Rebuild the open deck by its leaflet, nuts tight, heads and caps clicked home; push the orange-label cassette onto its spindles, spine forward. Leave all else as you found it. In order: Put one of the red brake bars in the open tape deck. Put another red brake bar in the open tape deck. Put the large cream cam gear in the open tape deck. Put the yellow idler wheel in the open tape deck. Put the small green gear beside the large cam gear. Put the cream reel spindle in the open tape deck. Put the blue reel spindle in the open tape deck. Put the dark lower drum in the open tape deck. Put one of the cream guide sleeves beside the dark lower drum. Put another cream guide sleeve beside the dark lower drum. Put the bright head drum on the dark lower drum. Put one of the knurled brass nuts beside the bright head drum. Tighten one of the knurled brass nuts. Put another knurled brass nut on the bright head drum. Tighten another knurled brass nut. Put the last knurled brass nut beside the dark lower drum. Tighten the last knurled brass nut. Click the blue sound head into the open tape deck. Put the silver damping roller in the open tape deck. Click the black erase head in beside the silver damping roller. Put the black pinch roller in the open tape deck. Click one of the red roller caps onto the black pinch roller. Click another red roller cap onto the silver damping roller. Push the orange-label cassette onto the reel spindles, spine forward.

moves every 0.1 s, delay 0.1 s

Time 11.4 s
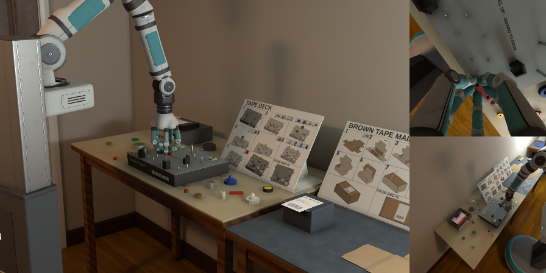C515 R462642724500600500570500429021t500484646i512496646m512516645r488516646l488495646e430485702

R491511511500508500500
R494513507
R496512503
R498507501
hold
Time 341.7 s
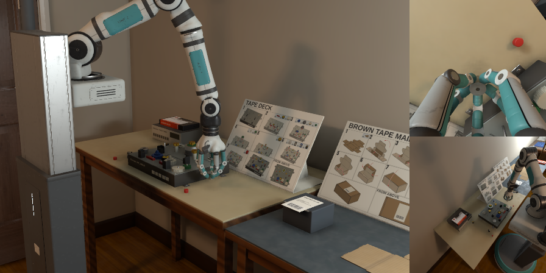C515 R507654698500600500459500591022t500482647i517494646m511516646r488517646l482495646e470496700

R496476505
R495479507
R493482509
R491484512
R490486515
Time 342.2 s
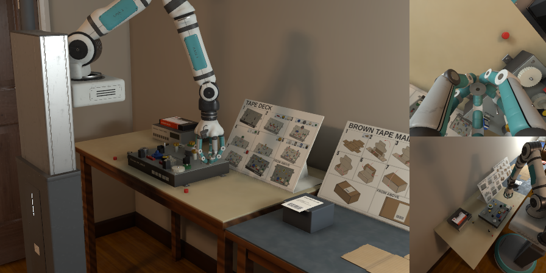C515 R505642701500600500459500591022t500482647i517494646m511516646r488517646l482495646e462486702

R489489517
R488492519
R486495521
R482497527
R480498533
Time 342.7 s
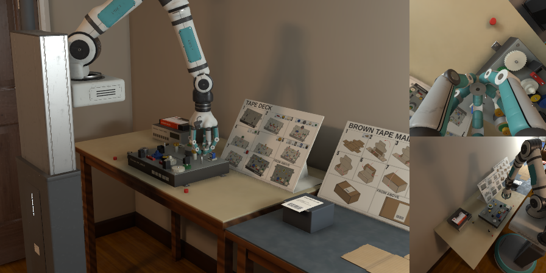C515 R499637711500600500459500591022t500482647i517494646m511516646r488517646l482495646e457481708

R476499538
R473499542
R472499544
R472499545
R472500545
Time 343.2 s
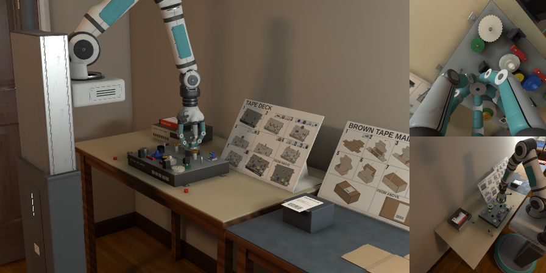C515 R486636733500600499459501591022t500482647i517494646m511516646r488517646l482495646e452478722

R472500544
R473499544
R473499544
R474500541
R476500538
